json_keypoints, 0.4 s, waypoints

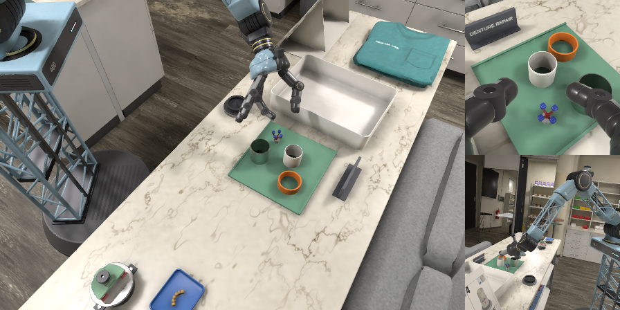R 831 -148 139, 27 -78 -57, -94 -33 0, 50, tips 0 -38 175, 30 124 157, 0 35 178, -30 124 157. Camera 694 -802 808, -1 59 -80, 100 -1 -2
{"arm": {"points": [798.3, -54.2, 207.1, 863.9, -136.2, 139.4, 797.9, -159.0, 139.2], "thumb": [0.0, -38.0, 175.4], "index": [30.3, 124.3, 157.3], "middle": [0.0, 35.2, 178.1], "ring": [-30.3, 124.3, 157.3]}}

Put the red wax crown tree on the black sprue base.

{"arm": {"points": [805.0, -69.0, 185.2, 854.6, -157.8, 112.6, 785.8, -170.7, 115.1], "thumb": [0.0, -38.0, 175.5], "index": [30.3, 124.0, 156.6], "middle": [0.0, 35.5, 178.4], "ring": [-30.3, 124.0, 156.6]}}
